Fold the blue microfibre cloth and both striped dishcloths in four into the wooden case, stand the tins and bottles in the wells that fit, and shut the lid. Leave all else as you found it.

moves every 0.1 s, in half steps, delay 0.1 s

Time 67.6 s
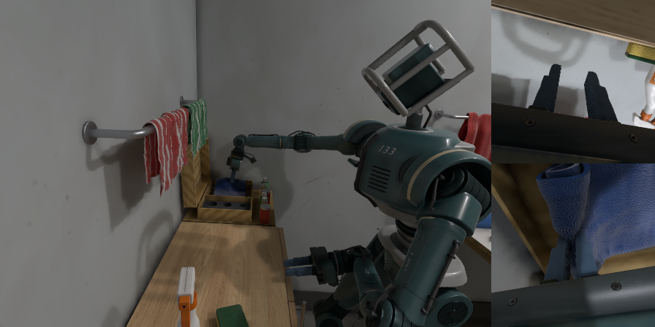C517 R483630591482598501497500400008e564570569 L532632428402517499501500400031e573609356

R500518500
R500516500
R500514500
R500514500
hold
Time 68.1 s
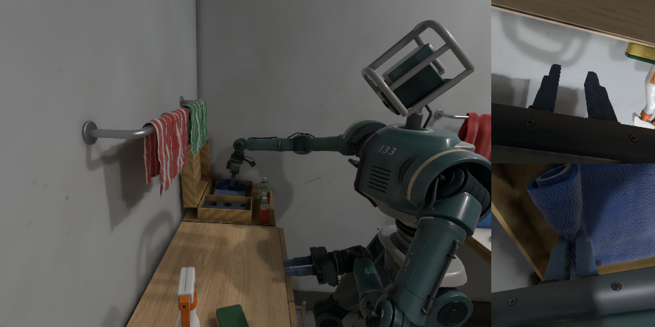C517 R483635592482598501497501400008e564572568 L532632428402517499501500400031e573609356

hold
hold
R500502500499500498500
R500502500499498498510
R500500500499498498508
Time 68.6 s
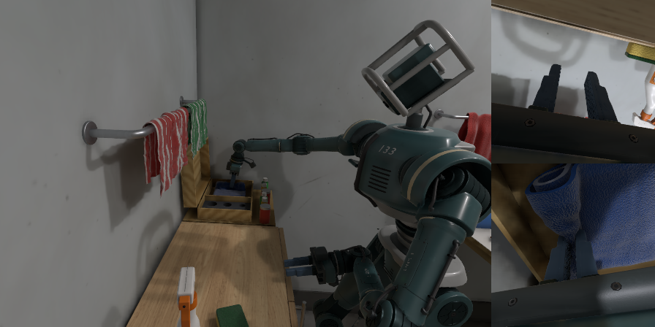C517 R483636591483599501498500400014e563572567 L532632428402517499501500400031e573609356

R501500502500500500510
R501498502
R500494504500500500512
R499488503
R499482503500500500504e500484504
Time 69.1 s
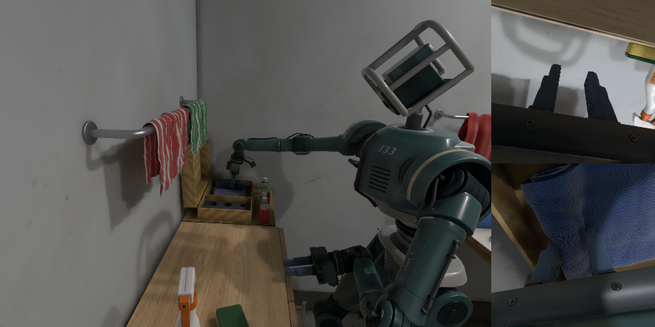C517 R483634592483599500498500400030e563572567 L532632428402517499501500400031e573609356

R499474503
R501468502
R500462500
R500456500
R501448497
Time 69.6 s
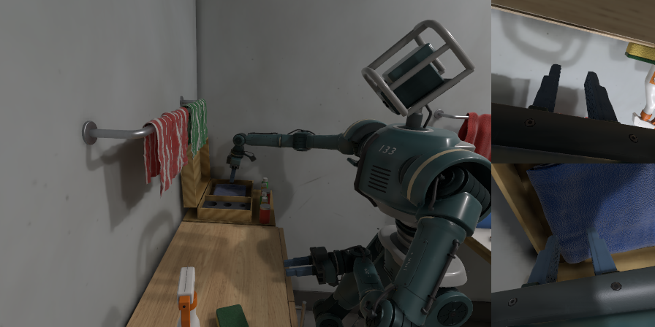C517 R483625592483599501498500400034e564567569 L532632428402517499501500400031e573609356

R502444492498500501503
R504444479500500507500
R511446468500500516500
R517444453500500523500
R520444442499500526503
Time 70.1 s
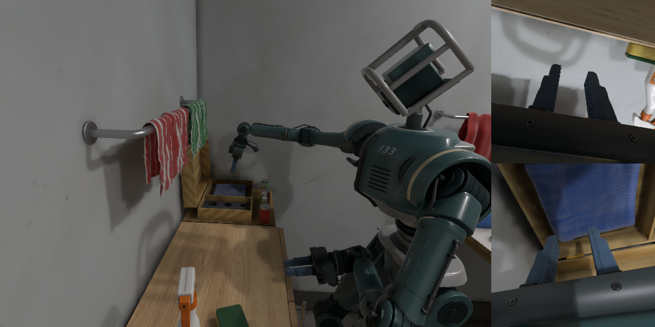C517 R485610586472596501497500400037e575563577 L532632428402517499501500400031e573609356

R521448432499500526500
R521454425499500526500
R519460422499500526500
R517466421500498528500
R514472425500498528500
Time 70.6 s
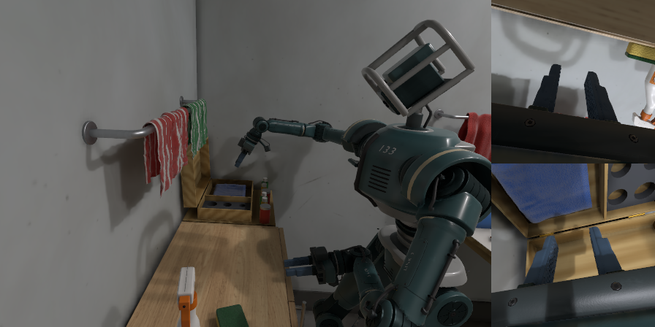C517 R490597566449586502497500400040e591559583 L532632428402517499501500400031e573609356

R514476429499500526500
R512482440497500523500
R507488452499498519500
R503494473500498512500
hold
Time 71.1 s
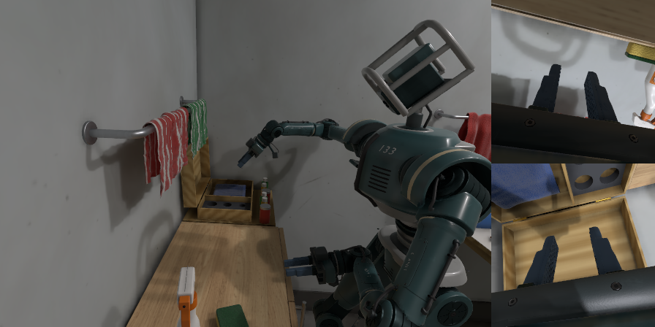C517 R493593551433574501498500400040e596557584 L532632428402517499501500400031e573609356

R500500500
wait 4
R498500501
hold
hold
hold
R501492497504498500500 L495486503496502498503
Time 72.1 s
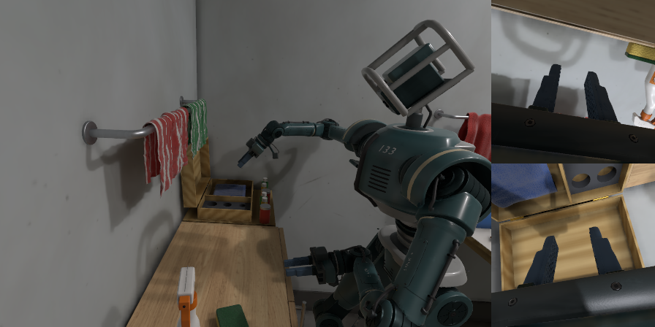C517 R492593552433574501498500400040e596557584 L532632428402517499501500400031e573609356

R500484493507494500500 L489472504492504498500
R498478489509492504500 L483464507489506497500
R498476489511490503500 L482462508488506495500
R499472487511488503500 L483458510486506496500e473480502
R498470485512488505500 L481454511486506496503e470476504
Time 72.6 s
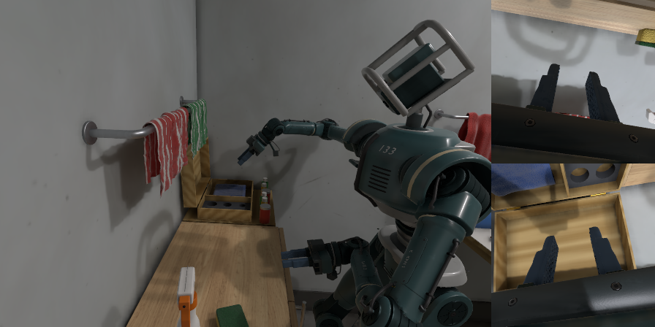C517 R492588549432573502505508400040e595557584 L529624430402521502496491400034e568605355

R498468485514488504500 L477450513485506495500e468474505
R498466485515486503500 L475446512483506494500e469474506
R498464485516484504500 L476442514483508494500e466470508
R497464483516484504500 L474440515483508494503e462466510
R497462483517484506500 L473436518480510493500e461462513
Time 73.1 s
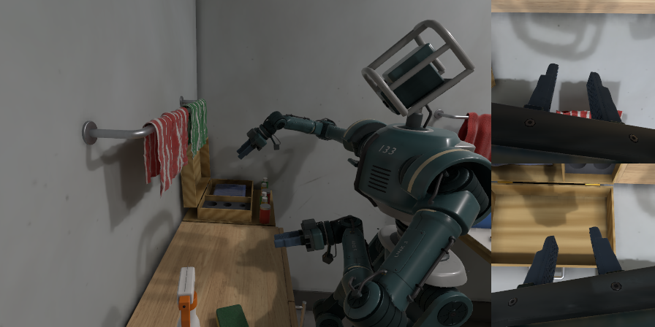C517 R492578545429570503517522404040e592557583 L523609434404526506488476404040e559597357

R496458481517484506500 L472434519480510493500e461458516
R496458481519482505500 L472430519478510494500e461454516
R495458480519482505503 L473428520475512496503e459448517
R495456480519482505500e481492495 L472426523473514497500e459440517
R495454480522482506500 L472422523471516498500
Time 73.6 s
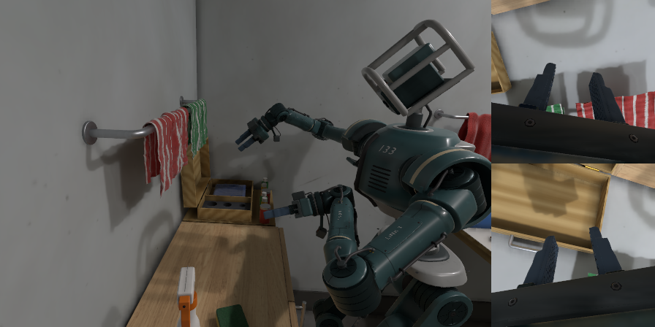C517 R491567540425566503531539413043e587556582 L515591439406532510476457413043e548583362

R496454481522482506500 L472420523471516498500
R493458481524482505500 L473420525471516498500
R492456482524482505500 L472420528471516498500
R490456483524482505500 L472420528471516498504e477426520
R490458483523482503503 L471422526471516498500e482426517
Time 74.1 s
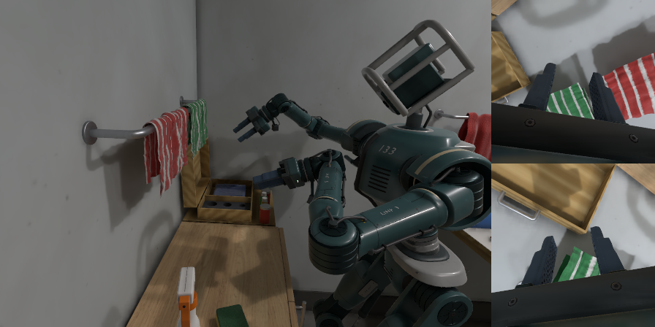C517 R489555535422562503543558430043e579554579 L508569446408537514463436433043e540565368

R488458484523484503500 L469424527471518498504e488428516
R487458482524484505500e484490493 L468428528471518498500e492436518
R486460483522482506500e473490486 L467430526472516500500
R486460483521484504500e472488484 L464434526475514501500
R484458484523484503500e472484484 L461436525477514500500
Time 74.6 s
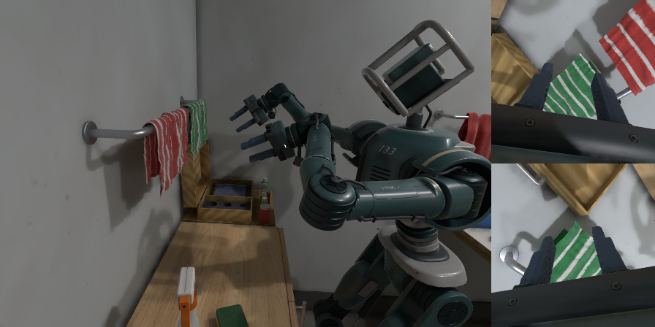C517 R486543530419558503550572452046e571551575 L499549453411542518454421459048e538547373

R486458483522484506500 L461442525479514500500
R486460483521486504503 L458442524482512501500
R484462484518486503500 L458448524485510502500
R481460483516488504500 L457450522487510501500
R482462485516490504500 L457454522487510501500
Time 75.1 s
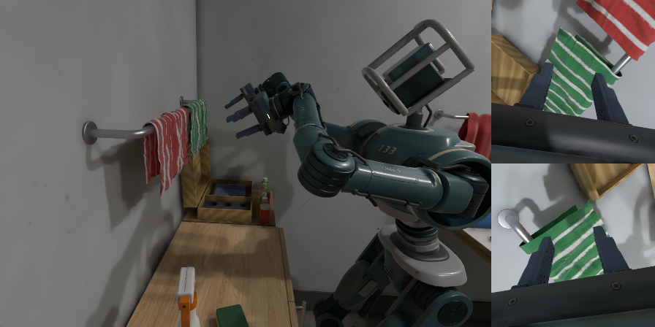C517 R481532525417555503553581474049e564547570 L488533460413546520451416479048e538536381

R480464486516490504500 L458458520487510501503
R478466485514490504500 L460462519488510503500
R478466485512492505500 L462466518489510502500
R479468487512494505500 L465468516491508501500
R480470489511494503500 L467470515491506501500
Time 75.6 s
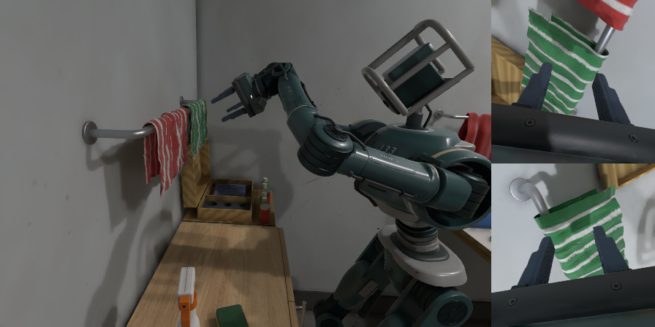C517 R476522521414552503551585490049e558542564 L477522466415548523450414494051e539530389

R481474490508494502500 L471476514491506501500
R484478493508496502500 L475480512491506501500
R491486496505498501500 L485488506
hold
L500500500
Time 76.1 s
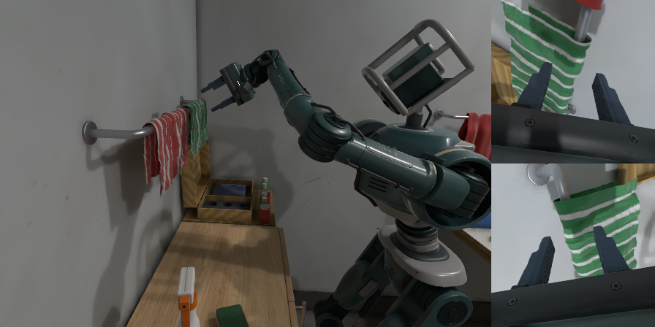C517 R472517520414551503551586498049e555539561 L471517469416549523450414502051e540527395

hold
hold
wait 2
L497500499
hold
L500500500
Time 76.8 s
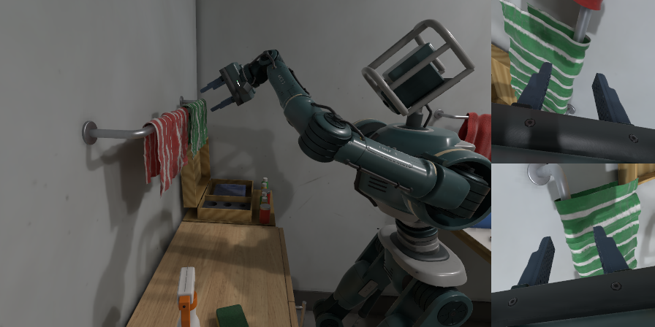C517 R472517520414550503550586498049e555539561 L470517469416549523450413502051e540527395

hold
hold
R495504499 L494502501
R487506498 L489506504500500500497
R481510499 L482510506
R479512500500498500497 L478512506500500500497
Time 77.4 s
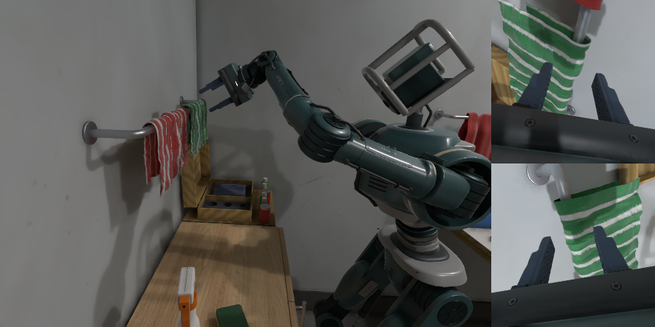C517 R469518519414551503551586498049e554540560 L468518469416549523450413502048e540527396

R478512501 L476514507
R475512501 L475514510
R472514500 L474514508
R472516500 L473514509
R474514499501500502500 L472514507
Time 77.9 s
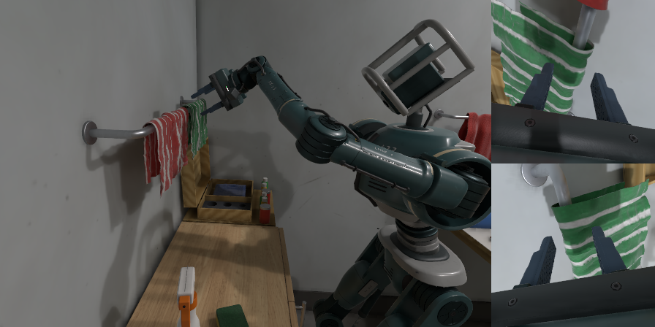C517 R462522520414551502551586499046e552541559 L461522472416549523450414501047e540529400

R474512499501500502497 L474514508500500500496
R475512501 L476514507
R478512501 L478512506
R482512501 L482510506
R486508499 L487506505
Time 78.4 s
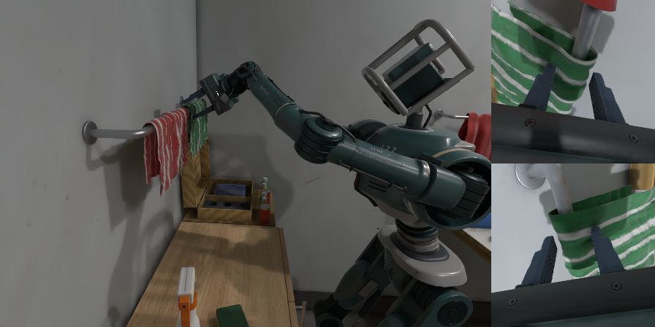C517 R456526520414550503550587499043e550543557 L455525474416549523450414501043e540531405

L493504504
hold
hold
hold
hold
